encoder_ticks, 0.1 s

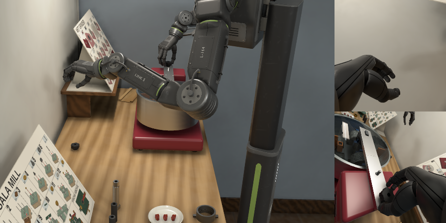R joints 5 61 -25 119 77 -58 -36, 382 -221 247, -1 0 -100, 39 92 0, 38, tips 13 14 104, 20 65 105, 5 65 105, -8 34 56, -18 33 50. L joints -14 39 -1 121 3 -34 36, 501 310 304, 57 0 -82, -82 0 -57, 22, tips 12 -22 104, 18 -57 106, 3 -57 106, -11 -58 102, -23 -59 92. Torso joints 924. Base. Camera -277 1420 795, 34 -85 -40, -92 -39 5
2100,2738,1766,3402,2919,1391,1637,38,13,14,104,20,65,105,5,65,105,-8,34,56,-18,33,50,1885,2490,2042,3425,2082,1663,2460,22,12,-22,104,18,-57,106,3,-57,106,-11,-58,102,-23,-59,92,924,0,0,2048

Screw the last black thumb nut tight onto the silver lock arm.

2035,2635,1890,3402,2870,1281,1605,38,13,13,105,20,64,106,5,65,105,-8,34,55,-18,33,50,1885,2490,2042,3425,2081,1663,2460,22,13,-22,104,18,-56,106,3,-57,106,-11,-58,102,-23,-59,92,924,0,0,2048
